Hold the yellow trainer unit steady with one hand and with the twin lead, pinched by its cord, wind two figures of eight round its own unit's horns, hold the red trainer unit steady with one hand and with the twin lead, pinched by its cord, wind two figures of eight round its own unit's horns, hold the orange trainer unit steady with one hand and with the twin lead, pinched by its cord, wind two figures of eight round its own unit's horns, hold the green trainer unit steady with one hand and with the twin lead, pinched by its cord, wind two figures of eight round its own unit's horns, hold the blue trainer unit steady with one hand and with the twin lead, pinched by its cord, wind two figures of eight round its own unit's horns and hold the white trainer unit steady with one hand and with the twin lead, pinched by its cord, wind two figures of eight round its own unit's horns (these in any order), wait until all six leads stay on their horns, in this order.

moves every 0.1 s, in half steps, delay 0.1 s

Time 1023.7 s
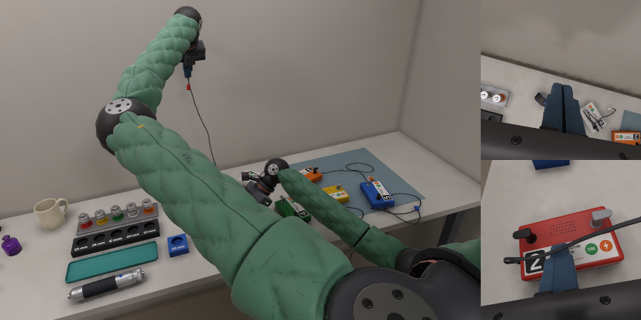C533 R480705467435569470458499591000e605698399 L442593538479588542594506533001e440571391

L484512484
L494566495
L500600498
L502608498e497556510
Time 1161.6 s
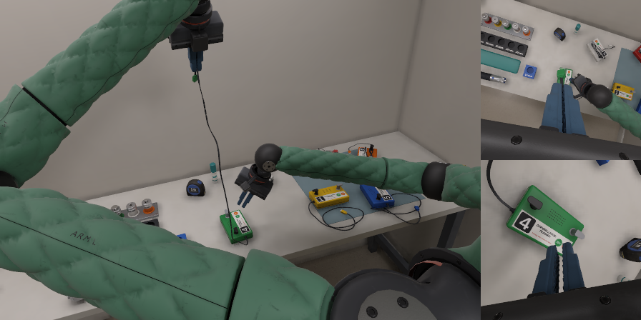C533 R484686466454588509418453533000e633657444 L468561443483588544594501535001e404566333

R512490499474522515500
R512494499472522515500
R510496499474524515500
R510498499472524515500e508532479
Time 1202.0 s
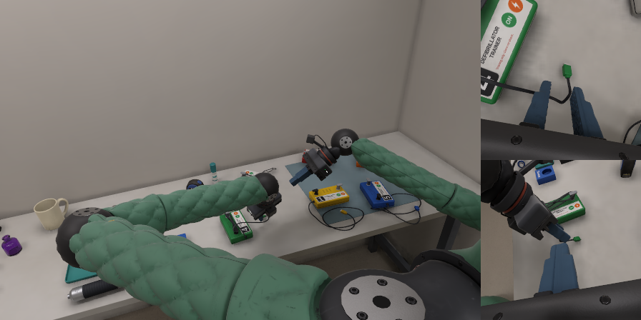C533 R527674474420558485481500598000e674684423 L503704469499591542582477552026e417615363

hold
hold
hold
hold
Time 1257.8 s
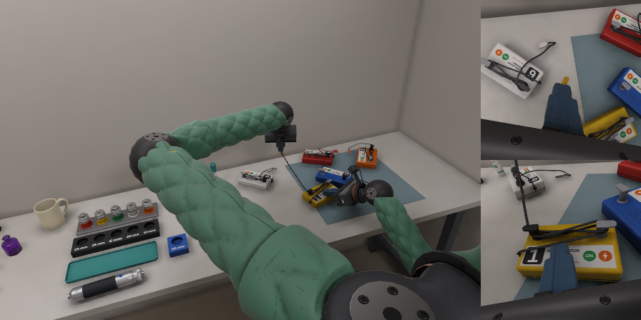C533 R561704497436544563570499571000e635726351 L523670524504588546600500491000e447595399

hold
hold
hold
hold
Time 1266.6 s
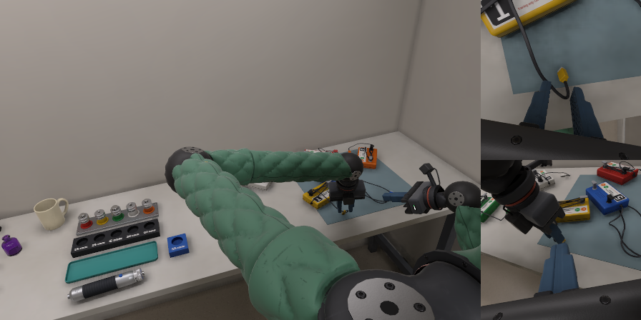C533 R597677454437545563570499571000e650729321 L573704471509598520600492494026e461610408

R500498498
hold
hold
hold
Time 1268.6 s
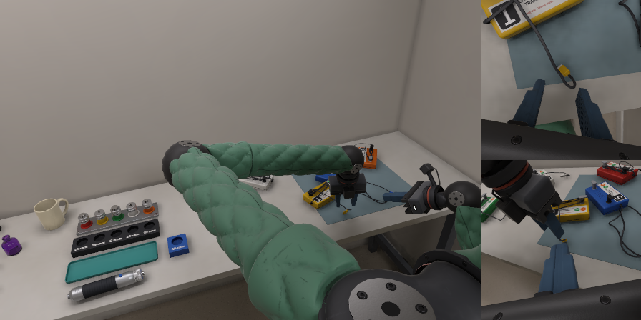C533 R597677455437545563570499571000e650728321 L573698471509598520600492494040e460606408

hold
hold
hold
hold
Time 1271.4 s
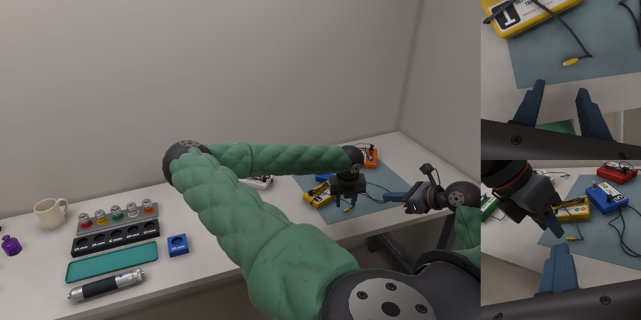C533 R597677455437545563570499571000e650728321 L573698471509598520600492494040e460606408

R504488517510490479500 L494480495502498500500
R509480533520478458500e583494609 L489466493502496500500
R514476544523474450500e603486631 L485460492502496502500
R514478544521472450500 L487460491502496502500
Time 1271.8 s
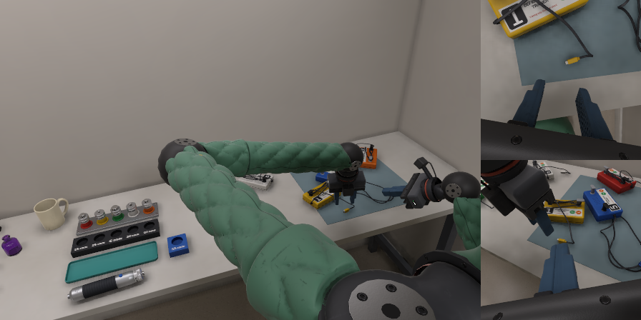C533 R598675459440551561561480577000e659728331 L571693470508597521600492496040e458604407

R514476542521470450500 L487458491502496502500
R512476539521468452510 L485460490502494502500
R508478541519466454507 L477462490502494502500
R502482542519464454515 L469466489504494502507
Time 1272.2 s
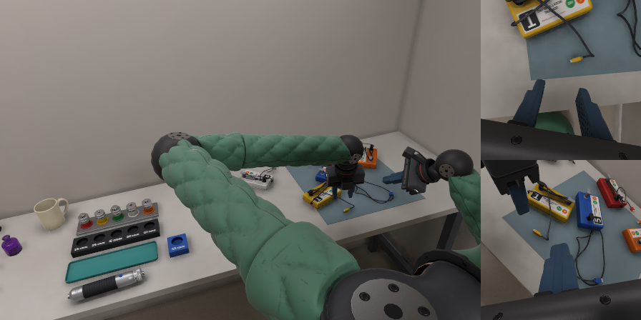C533 R601671469448563558531451582004e679722356 L569686469506597522600494499040e455599405

R491488547519462456500e563438613 L453476489504494502500e470484479
R479494548516460457523e549436608 L441484490504492502514e463486472
R473496551514456459500e537434608 L431486491504492502500
R471500549512456461513 L427488488504492502506
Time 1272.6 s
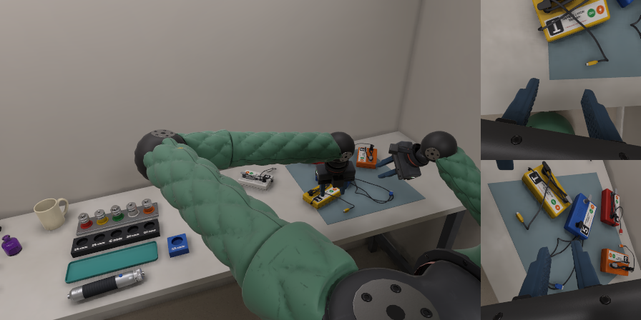C533 R599670479455572552489437577027e693709378 L558681467503597525600496504054e448595401

R473500549514454463500 L427490488504492502500
R473498549514452463513 L429490491506492503506
R475498552512452465500 L429490489506492503500
R474496554510450465512 L427488488504492504507
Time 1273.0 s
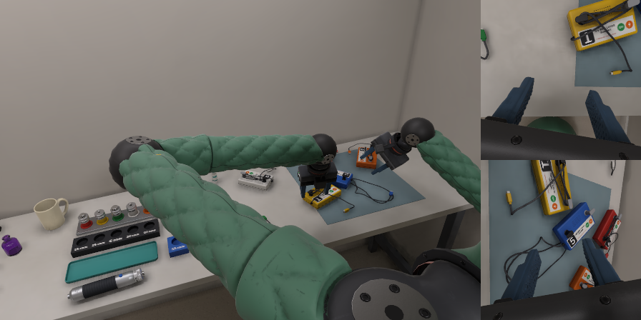C533 R594670489459579545452439563053e699696398 L545680466500596528600497509066e438593392

R473498551509450467500 L425488490504492504500e462494460
R475498552509448469512 L427490490506492503506e462492458
R475500552507448469500 L427492490506490503500e466496460
R475500550507448471505 L427492490506490503504
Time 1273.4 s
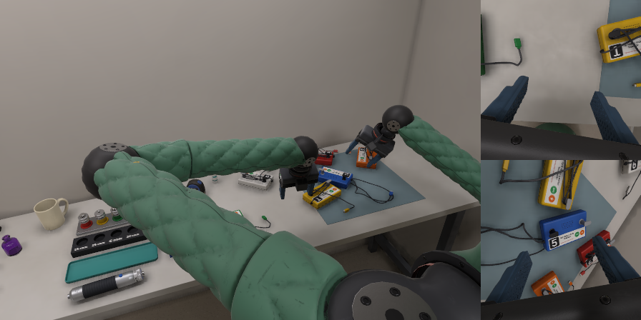C533 R588671503465587535417454531077e698683414 L528678464496595532599499516079e429591382

R473508548509446473500 L424500494506492503500
R471524543507444473503 L422514498506492503505
R472526541507444475500 L423516504506492503500
R472530539506446477503 L423522506506492503504
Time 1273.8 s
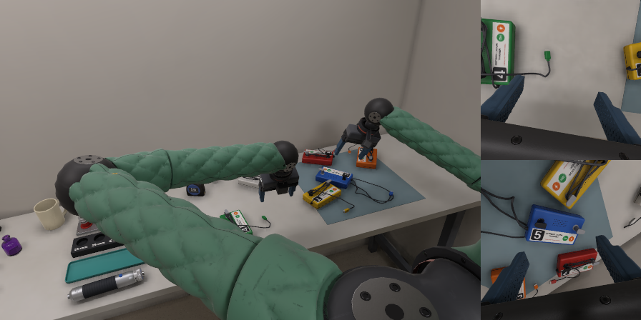C533 R583675513471592527404472493085e693671426 L512679464492593535598500522088e421591372

R472534539504444478500 L421524506506490503500
R472532539504444478500 L423522508506490503504e483510474
R472532539504442478500 L421522508506492503500
R472534539502442480505 L423520508506492503503
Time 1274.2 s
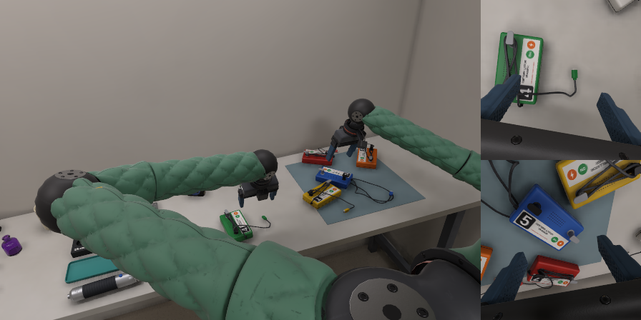C533 R577683522478596519412489454088e686664434 L495685467488592538596500528096e415594364

R474528538502446484500 L429518507506492503500
R476528536501450486500 L433520505506492503503
R479522530499456488500 L443516504506494501500
R483518524499464490500 L453512503506494501500
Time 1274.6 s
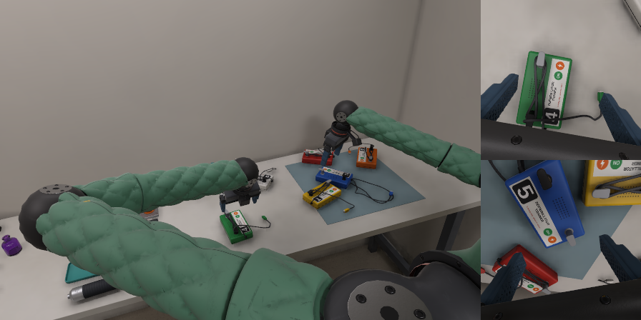C533 R571690530483598512436498424093e676659441 L480690469485590541594501533102e411596357

R491510513501478494500 L474506501
hold
R504496498
hold
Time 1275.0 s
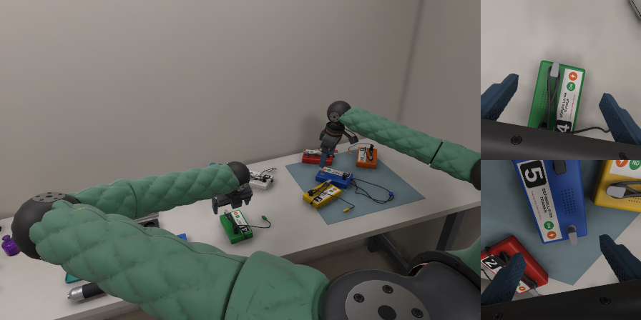C533 R569692533486599509447500415093e671656444 L475692469484589542594500535102e409598353

hold
hold
hold
L504496498
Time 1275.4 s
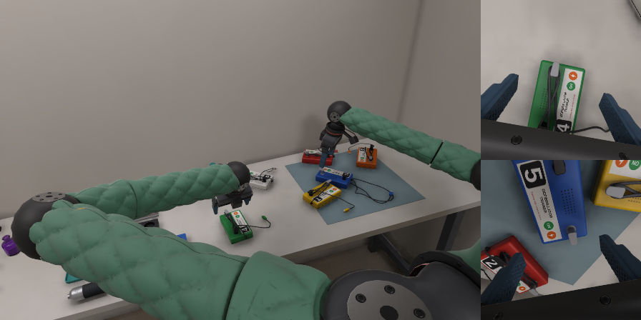C533 R569692533486599509446500416093e671656444 L475692469484589542594500535102e409598353

L506496499
hold
hold
hold
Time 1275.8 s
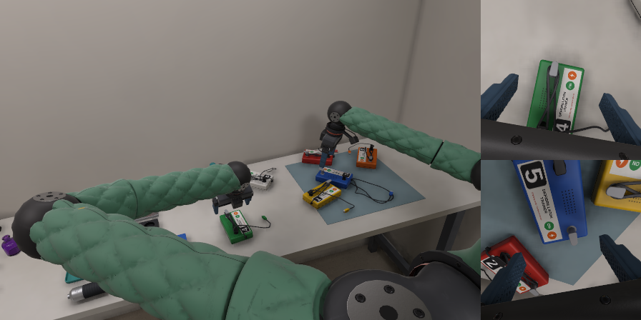C533 R569692533486599509446500416093e671656444 L475691469484589542594500535102e409598353

L504532500492500497500
L506564501486500495500e522524540
L506572501490502497500
R502498500 L502560498
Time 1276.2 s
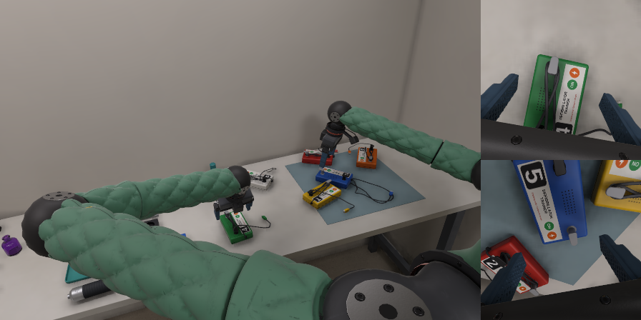C533 R569692533486599509446500416093e671656444 L476700470486592537594500535102e411600356

L502548496
L502532496
L502516498500500500500
hold
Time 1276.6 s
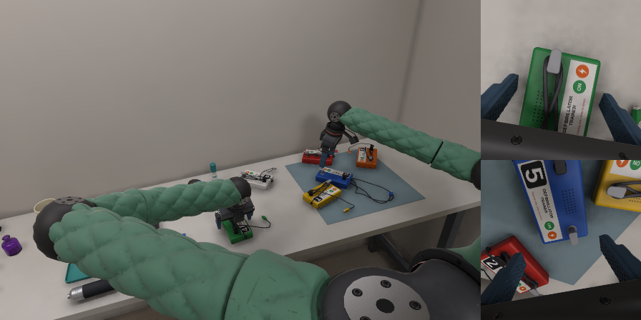C533 R569692533486599509446500416093e671655444 L476710469486592537594500535102e412605358

hold
L502496498500500500466
hold
hold
hold
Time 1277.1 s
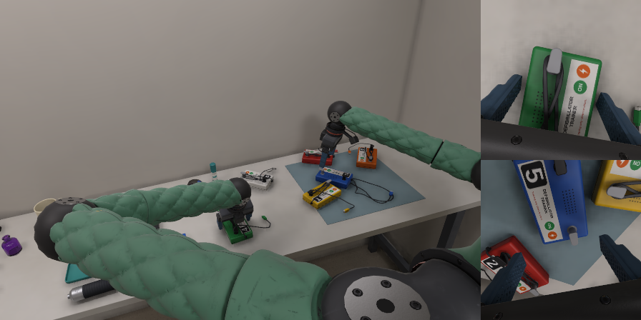C533 R569692533486599509446500416093e671655444 L476710470487592536594500535083e412605358

hold
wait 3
L506470499
L510442497
L518412498e503462510
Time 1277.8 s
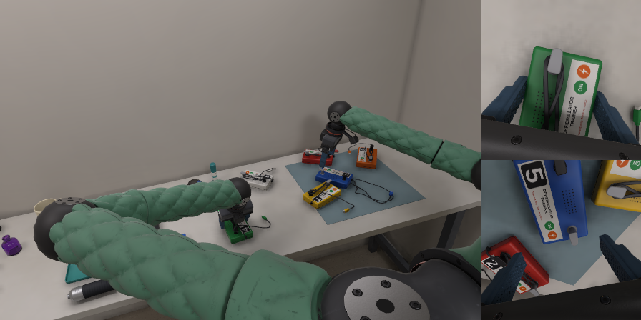C533 R569692533486599509446500416093e671655444 L476709469487592537594500535080e412605358

L528400497
L558412500500504500500
L588444505498510500500
L607464511500514502500
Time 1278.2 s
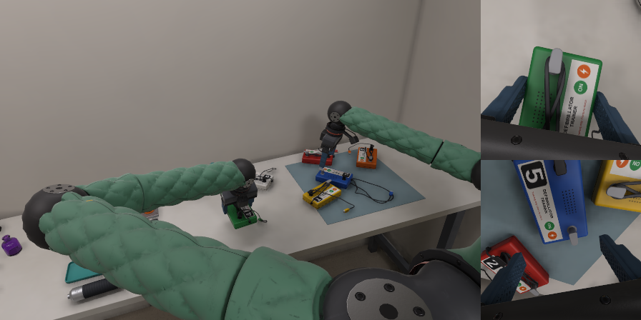C533 R569692533486599509446500416093e671655444 L482691469487592537594500534080e412596358

L612474509500514500500e545494573
Re485496505 L614476508500512500500
L614476508500512500500
L615484512500514500500
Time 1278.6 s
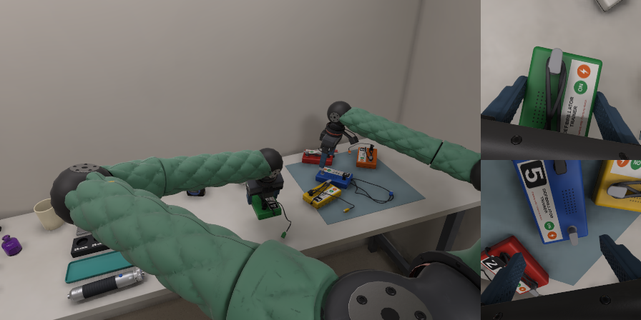C533 R569692533486599509446500416093e671656444 L505686471490592538597500525080e420594371

L607506515500514500500
L590528521500514498500
L566552525500512498500
L520574520
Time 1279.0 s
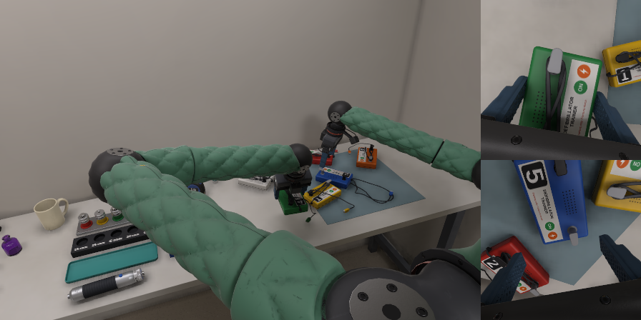C533 R569692533485598509446500416093e672655444 L525686474493592538599501516080e432596385

R498496496 L480580514
L467572507
L472554503
L480538500
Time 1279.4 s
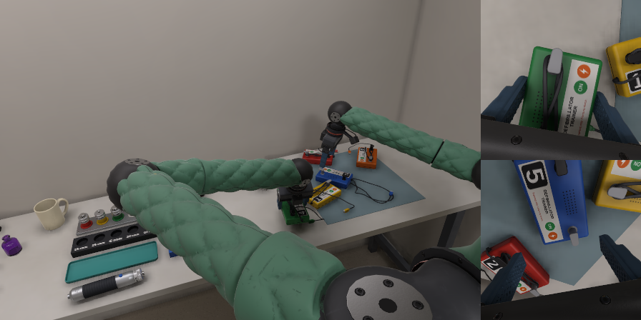C533 R569692533485599509446500416093e672655444 L528703479496592538599500512080e435605388

L488528501e509516507
L494514499e511510509
R502496500
hold
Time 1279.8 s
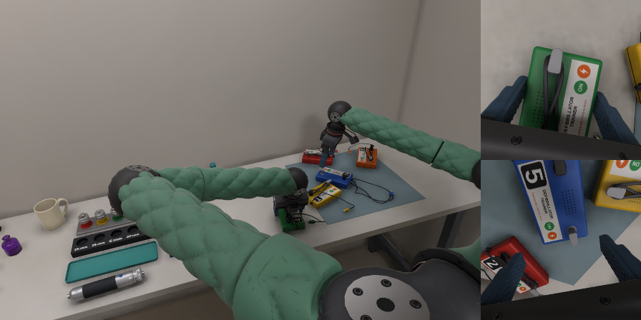C533 R569692533485599509446500416093e672655444 L525710479496592539599500512080e435608388

hold
hold
hold
hold
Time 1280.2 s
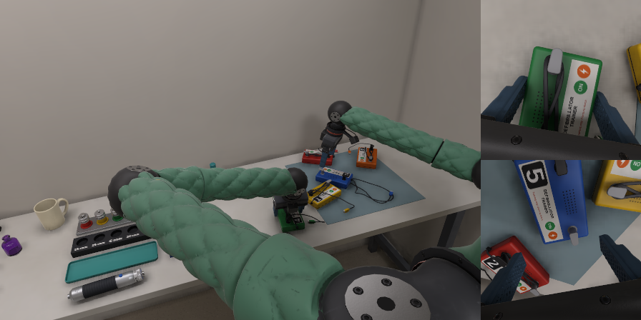C533 R569692533485599509446500416093e672655444 L525710479496592538599500512080e435608387

L498496496
hold
hold
hold
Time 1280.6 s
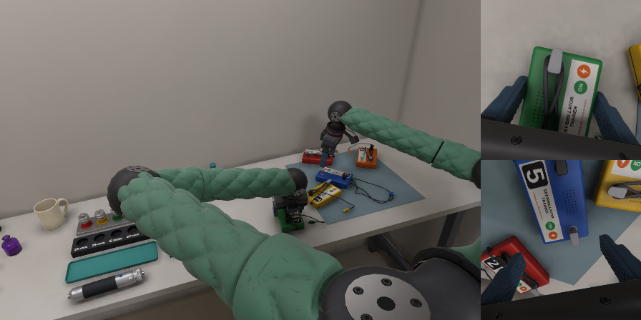C533 R569692533485599509446500416093e672655444 L524710479496592539599500512080e434608387

hold
hold
R495532493 L502496498500500502522
R493566491500502500500 L500492498
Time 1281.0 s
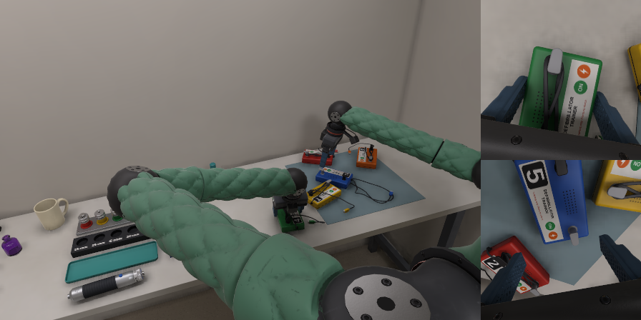C533 R569692533485599509446500416093e672655444 L524710479496592538599500512080e434608387

R495576491 L500468498
R498560496 L500442498
R498544498 L502426498
R500530498500502500475 L500426498
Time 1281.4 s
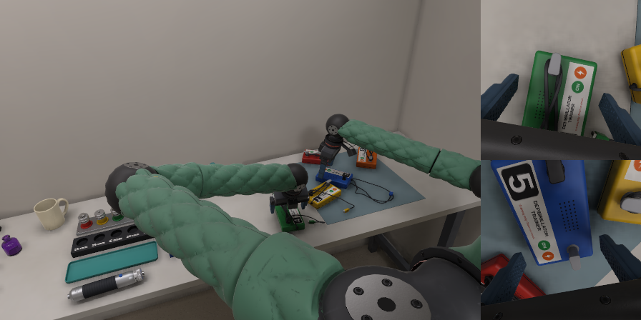C533 R568704532486599509446500416093e670660441 L524706479495592538599501512102e434605387

R500516498 L500426498
L500432498
L502454498
L500484498
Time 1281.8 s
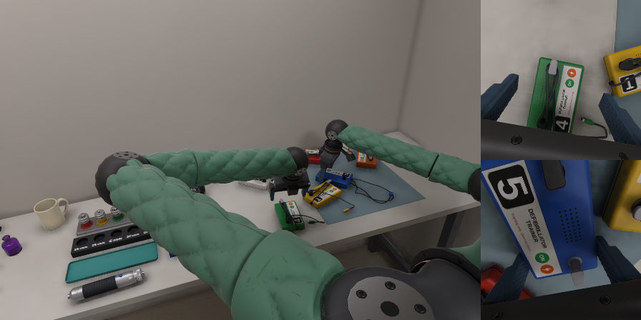C533 R568710532486599509445500417080e669662440 L524690479495592539599501512102e432597385

hold
hold
R500498498502500500500
hold
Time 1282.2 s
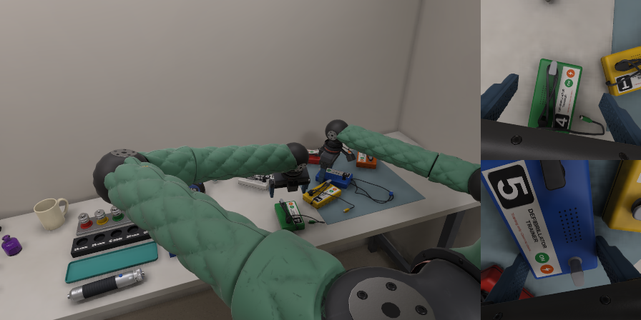C533 R568710532486599509445500416079e669662440 L524688479495592538599501512102e432597385

hold
R500480500
R500460502
R500436504
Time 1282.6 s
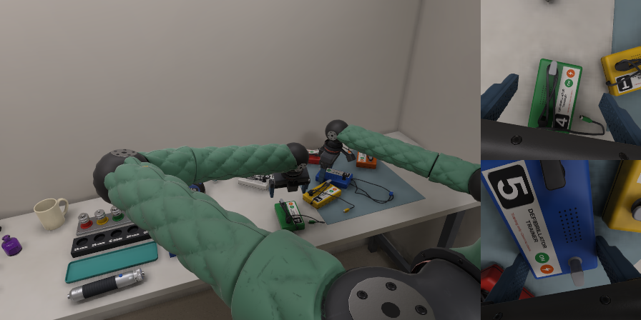C533 R568710532486599509445500416079e669662440 L524688479495592538599501512102e432597385

R496430502500496500500
R482440500498484500500
R468458497498472498500
R460482496500466498500
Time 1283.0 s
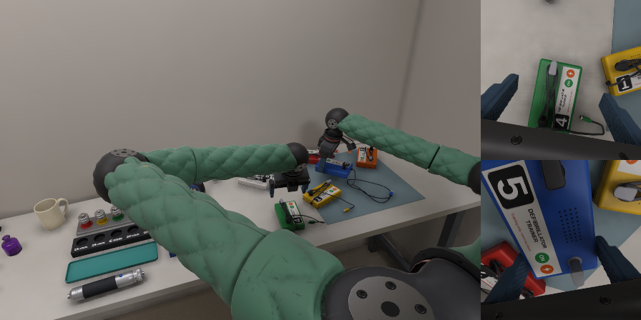C533 R567697533485598509449500414079e669657443 L524688479495592538599501512102e431596385

R458490498500464498500
R456494494500462500500
R460494494500464500500
R458494494500464500500
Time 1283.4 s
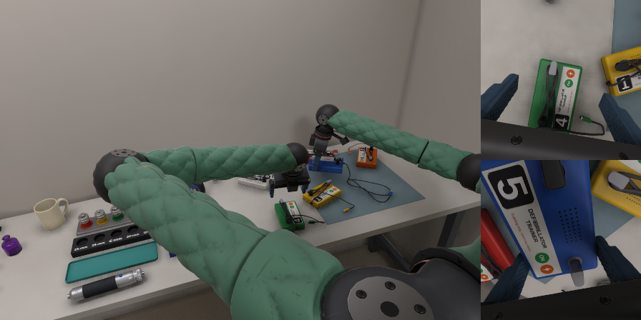C533 R558696533484599504473500404079e661654446 L524688479495592538599501512102e432596385

R458496496500464500500e444480512
R458498496500464500500e442480512 Le507502507
R460502494500464502500e441484510
R467522493500470502500
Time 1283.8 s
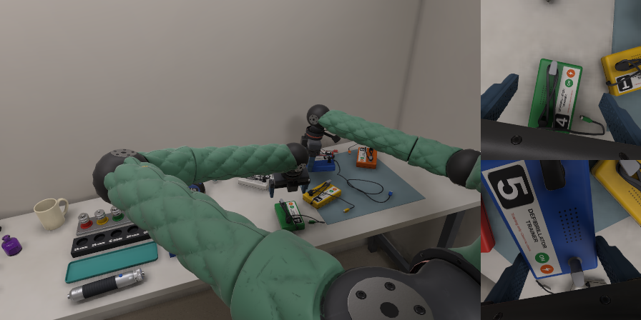C533 R550696533483599500497500400079e654651448 L524688479495592538599501512102e432596385

R471546491500476500500
R483552490500486500500
R493544493502494500500
R500534496
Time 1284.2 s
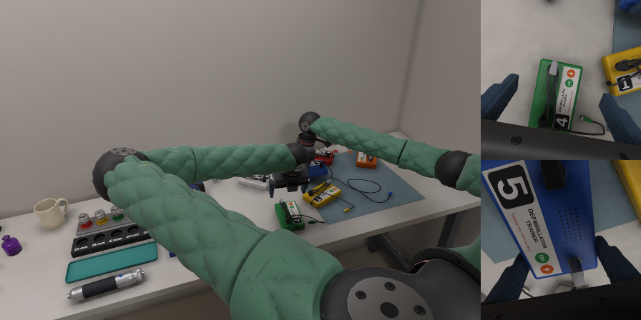C533 R542704531483598496518499402079e647652448 L524688479495592538599501512102e432596385

R500524498
R502510498500500500500
hold
hold
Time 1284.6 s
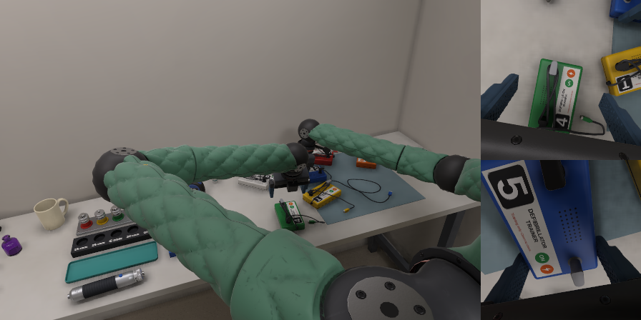C533 R542710531483598497519500402079e646654447 L524688479495592538599501512102e432596385

R502498498500500500523
hold
hold
hold
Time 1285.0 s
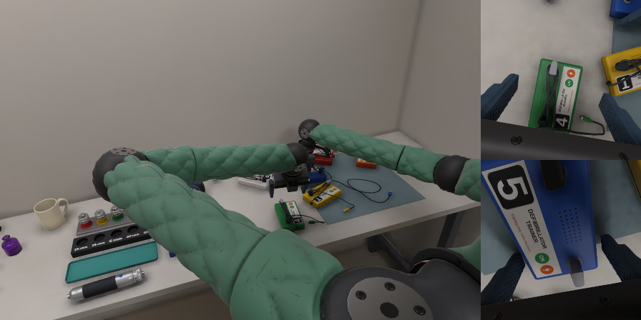C533 R542710531483598496519500402103e646655447 L524688479495592538599501512102e432596385

R502490498
R504452498 L506496499500502500500
R508410499498504498500 L514496499500504500488
R522392502496512496500 L538494504500508500500
